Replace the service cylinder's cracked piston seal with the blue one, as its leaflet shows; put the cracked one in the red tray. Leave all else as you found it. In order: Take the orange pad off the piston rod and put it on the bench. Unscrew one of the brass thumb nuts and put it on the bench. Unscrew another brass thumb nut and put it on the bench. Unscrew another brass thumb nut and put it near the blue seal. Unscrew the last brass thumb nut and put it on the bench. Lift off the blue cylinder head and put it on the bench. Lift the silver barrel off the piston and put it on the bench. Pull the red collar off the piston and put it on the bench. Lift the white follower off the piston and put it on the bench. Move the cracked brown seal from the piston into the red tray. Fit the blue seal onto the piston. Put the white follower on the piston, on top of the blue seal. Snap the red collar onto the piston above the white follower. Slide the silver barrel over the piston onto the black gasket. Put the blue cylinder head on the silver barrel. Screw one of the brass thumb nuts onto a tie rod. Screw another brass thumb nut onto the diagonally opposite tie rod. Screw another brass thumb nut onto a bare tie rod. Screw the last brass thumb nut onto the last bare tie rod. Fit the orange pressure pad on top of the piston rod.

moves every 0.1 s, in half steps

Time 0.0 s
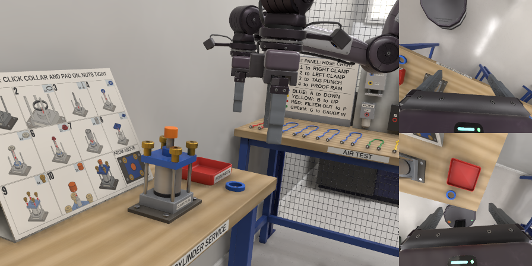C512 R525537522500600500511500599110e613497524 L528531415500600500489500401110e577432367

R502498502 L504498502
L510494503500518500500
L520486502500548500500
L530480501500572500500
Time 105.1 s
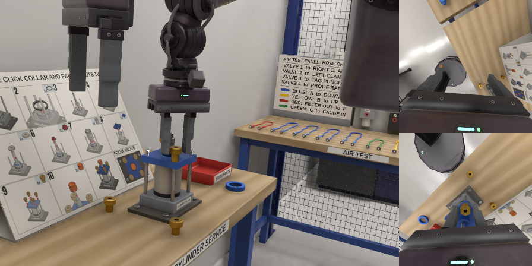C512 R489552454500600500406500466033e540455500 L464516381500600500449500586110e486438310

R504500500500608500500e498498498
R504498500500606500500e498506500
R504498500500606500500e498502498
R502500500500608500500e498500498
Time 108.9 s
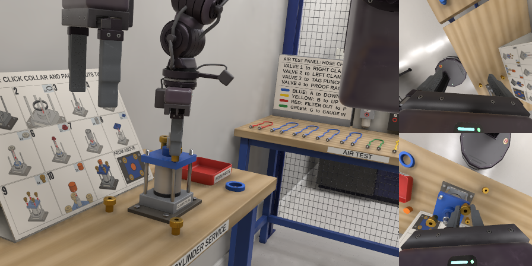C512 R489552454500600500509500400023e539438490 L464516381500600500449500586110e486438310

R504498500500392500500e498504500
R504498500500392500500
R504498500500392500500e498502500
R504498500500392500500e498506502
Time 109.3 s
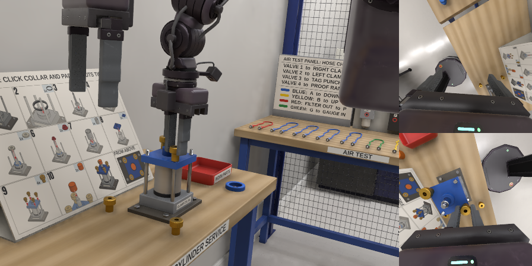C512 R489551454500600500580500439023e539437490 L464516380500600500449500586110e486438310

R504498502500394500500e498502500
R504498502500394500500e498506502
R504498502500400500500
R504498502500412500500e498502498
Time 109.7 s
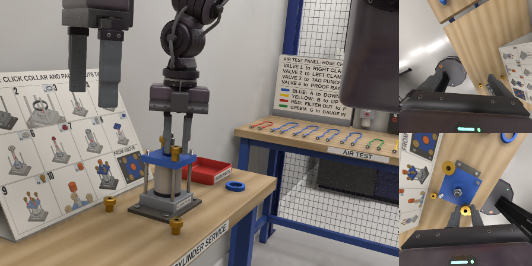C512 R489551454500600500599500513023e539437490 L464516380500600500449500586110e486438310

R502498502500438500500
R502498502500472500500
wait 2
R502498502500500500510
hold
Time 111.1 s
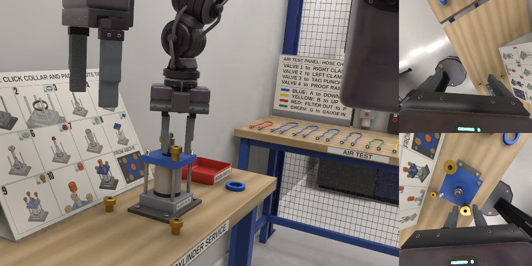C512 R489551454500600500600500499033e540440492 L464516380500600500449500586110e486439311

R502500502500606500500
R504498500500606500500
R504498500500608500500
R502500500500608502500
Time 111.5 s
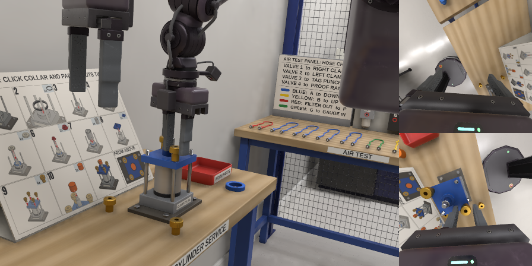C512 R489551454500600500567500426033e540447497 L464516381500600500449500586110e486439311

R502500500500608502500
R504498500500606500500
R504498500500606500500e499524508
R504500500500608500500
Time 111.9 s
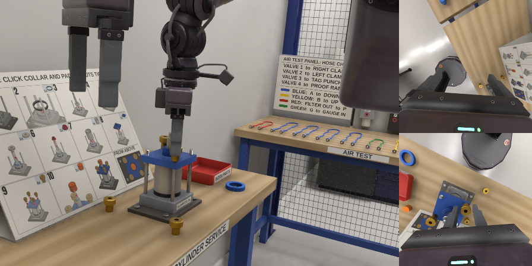C512 R489551454500600500491500400033e540453500 L464516381500600500449500586110e486438310

R502500500500608500500e498506500
R504500500500608500500
R502498500500608500500e498500498
R504500500500606500500e498498498
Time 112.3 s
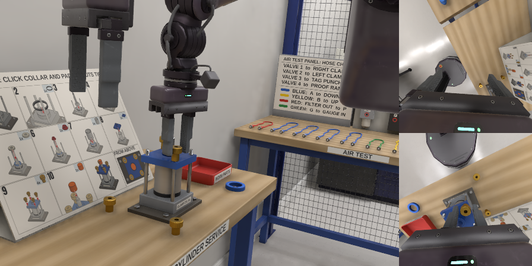C512 R489552454500600500420500440033e540455500 L464516381500600500449500586110e486439310

R502498500500606500500e498496498
R504500500500608500500e498498498
R502498500500608500500
R502498500500608500500e498506500
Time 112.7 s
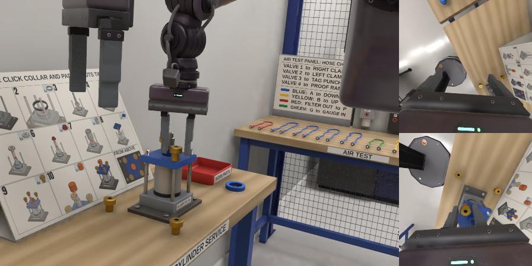C512 R489552454500600500402500517033e540455500 L464516381500600500449500586110e486439310

R504500502500608500500e498498498
R504500500500606500500e498492496
R502498500500606500500
R502498500500608500500e498500498
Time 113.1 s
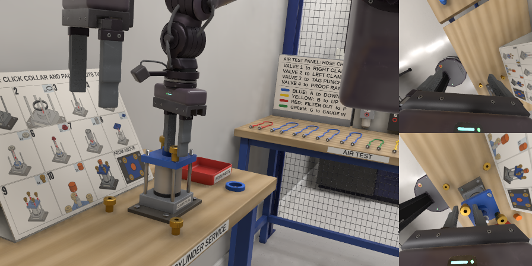C512 R489552454500600500446500584033e540455500 L464516380500600500449500586110e486439310

R504500500500606500500
R504498500500594500500e500514504
R504500502500578500500
R502500502500546502500
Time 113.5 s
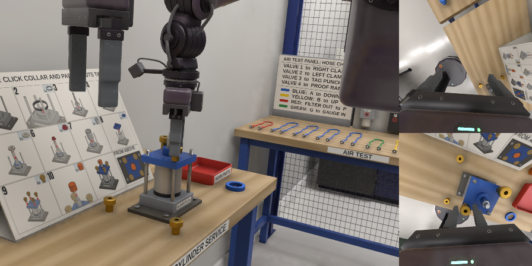C512 R489552454500600500508500600033e541457501 L464516381500600500449500586110e486438311

hold
hold
hold
R504498500500500500467
hold
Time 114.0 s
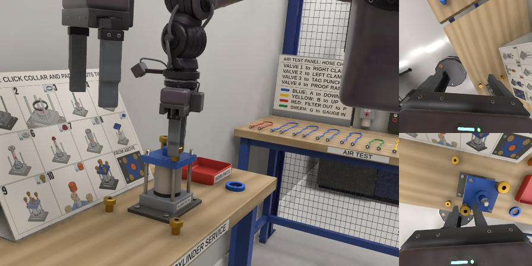C512 R489552454500600500521500598033e541458501 L464516381500600500449500586110e486438310

hold
hold
hold
hold
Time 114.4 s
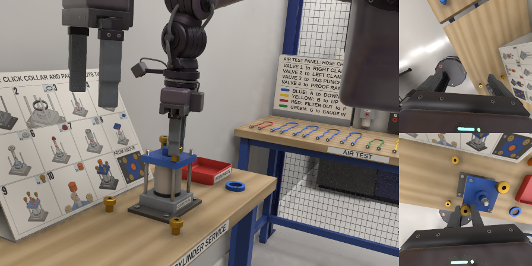C512 R489552454500600500521500598023e541458501 L464516381500600500449500586110e486438310

R502498500500474500500
R502498500500430500500e495482490
R502498500500402500500
R502498500500394500500
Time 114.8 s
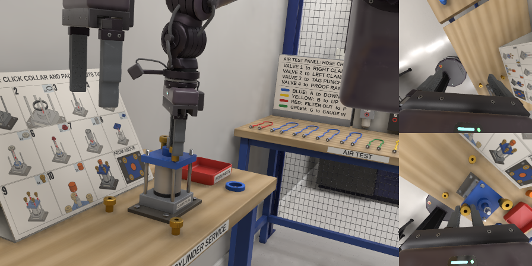C512 R489552454500600500466500594023e541455500 L464516381500600500449500586110e486439310

R502498500500392500500e495472486
R502498500500394500500
R502498500500394500500
R502498500500392500500e495472484
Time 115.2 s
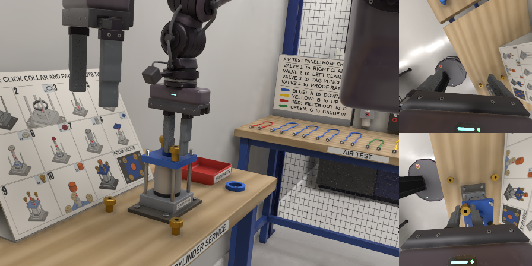C512 R489552454500600500408500539023e540449498 L464516381500600500449500586110e486439311

R502498500500392500500
R502498500500392500500e496470480
R502498500500392502500
R504498500500392502500
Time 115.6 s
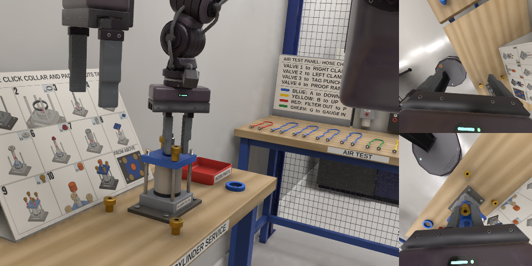C512 R489552454500600500409500459023e540442494 L464516381500600500449500586110e486439311

R504498500500394500500e496470476
R504498500500394502500e497482484
R504498500500392502500e499494492
R504498500500392500500e498502498
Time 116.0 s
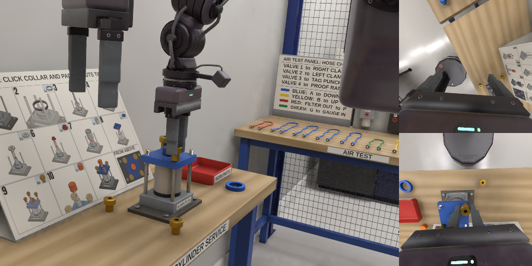C512 R489552454500600500459500409023e539438490 L464516380500600500449500586110e486439310

R504498500500392500500e498504502
R504498500500394500500e496500498
R504498500500392500500e498502500
R504498500500392500500
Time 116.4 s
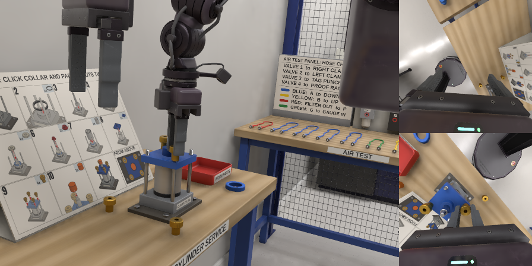C512 R489551454500600500549500413023e539438490 L464516381500600500449500586110e486438310

R504498500500394500500e498502498
R504498500500392500500e498506502
R504498502500392500500e498502498
R504498502500392500500e498502500
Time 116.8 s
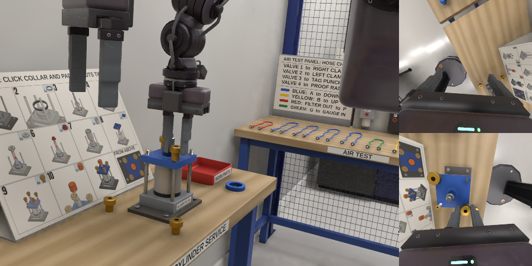C512 R489551454500600500594500466023e539437490 L464516381500600500449500586110e486438310

R504498502500400500500
R504498502500412500500e498504500
R502498502500438500500
R502498502500472500500
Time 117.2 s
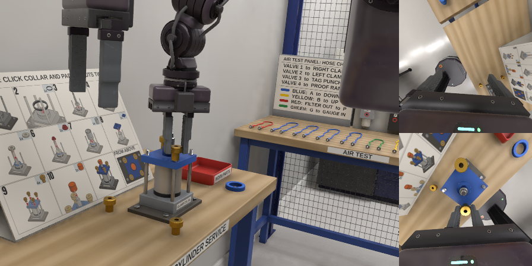C512 R489551454500600500595500530023e539437490 L464516380500600500449500586110e486439311

hold
hold
R502498502500500500510
hold
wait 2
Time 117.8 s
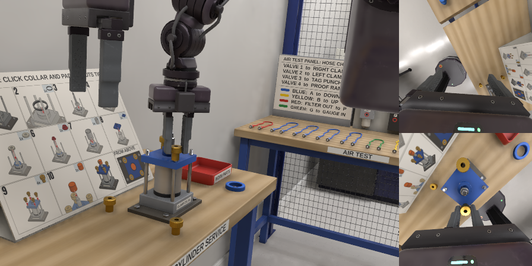C512 R489551454500600500594500533026e539437490 L464516380500600500449500586110e486438311

hold
hold
R504498498500508500500
R504500498500546500500
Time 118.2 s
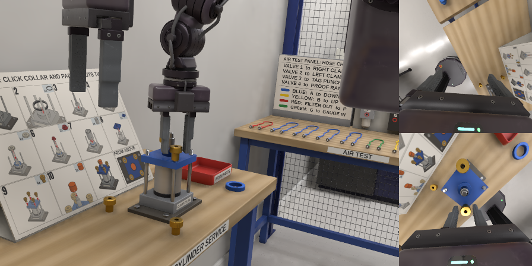C512 R489551454500600500595500531033e539437490 L464516381500600500449500586110e486438311

R504500500500586500500
R502498502500604502500
R504500502500608502500
R504500500500608500500
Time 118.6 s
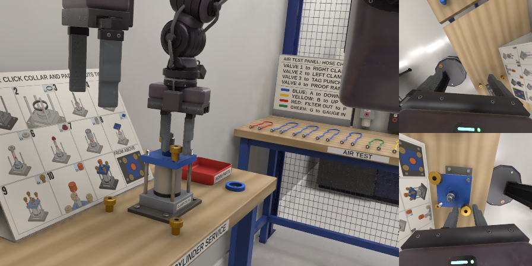C512 R489551454500600500591500459033e540443495 L464516381500600500449500586110e486438311

R502498498500608500500
R502498498500606500500
R502500500500606500500
R504500502500608500500
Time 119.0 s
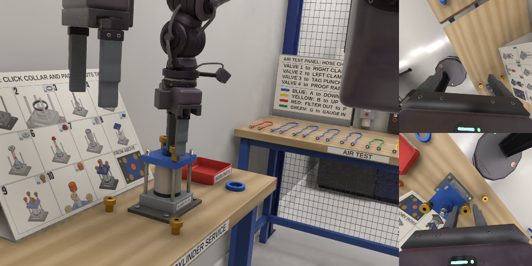C512 R489551454500600500532500405033e540450498 L464516380500600500449500586110e486439310

R504500502500608500500e501524510
R504498500500606500500
R502498500500606500500e498506500
R502500500500608500500
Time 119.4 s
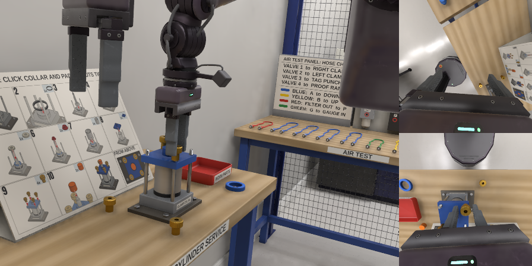C512 R489552454500600500452500412033e540454500 L464516381500600500449500586110e486438310

R502498500500608500500e498502498
R504500500500608500500e498498498
R504498500500606500500e496498496
R504500500500606500500e498500498
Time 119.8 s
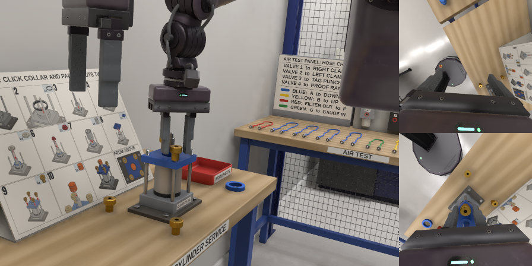C512 R489552454500600500403500476033e541454500 L464516381500600500449500586110e486438310

R502500500500608500500e498508500
R502498500500608500500e498500498
R504498502500608500500e498500498
R504498500500608500500e496500496
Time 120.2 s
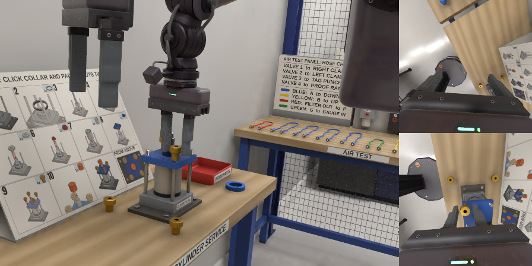C512 R489552454500600500411500546033e541455500 L464516381500600500449500586110e486438310

R504500500500606500500
R502500500500606500500e496500496
R502500502500606500500e498498498
R502498500500596500500
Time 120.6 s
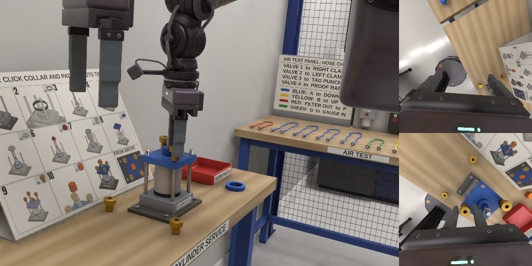C512 R489552454500600500483500599033e540455500 L464516381500600500449500586110e486438310

R504498500500578500500
R504500502500544500500
R504500500500514500500
R504498500
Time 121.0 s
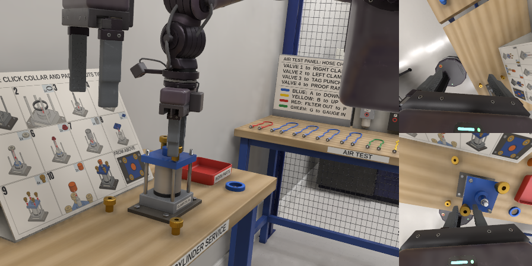C512 R489552454500600500521500598033e541458501 L464516381500600500449500586110e486438310

hold
R502498500500500502467
hold
hold
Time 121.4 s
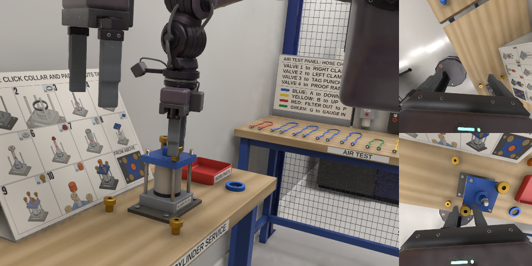C512 R489552454500600500521500598033e541458501 L464516381500600500449500586110e486438310

hold
hold
hold
R504500500500492500500
